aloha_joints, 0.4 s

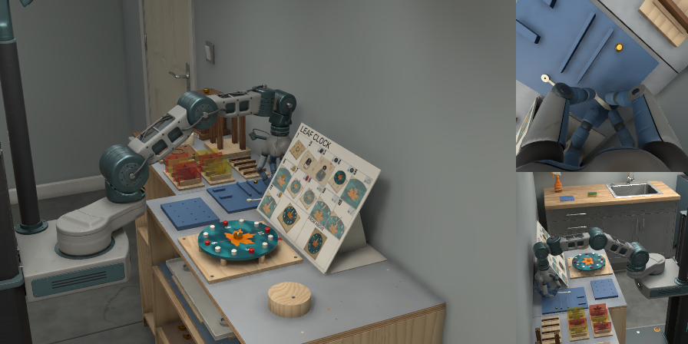R joints -34 27 52 49 -3 81 18, 699 161 37, -4 0 -100, 99 -13 -4, 39, tips 0 -29 157, 21 0 155, 0 29 157, -21 0 155. Torso joints 583. Base. Camera -140 -1639 871, 37 85 -38, 92 -39 0
[-0.586, 0.463, 0.908, 0.856, -0.058, 1.421, 0.310, 0.24, 0.000, -0.029, 0.157, 0.021, 0.000, 0.155, 0.000, 0.029, 0.157, -0.021, 0.000, 0.155, 0.583, 0.000, 0.000, 0.000]

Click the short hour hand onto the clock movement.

[-0.589, 0.470, 0.842, 0.875, -0.080, 1.467, 0.323, 0.15, 0.000, -0.023, 0.156, 0.021, 0.000, 0.155, 0.000, 0.021, 0.155, -0.022, 0.000, 0.155, 0.583, 0.000, 0.000, 0.000]
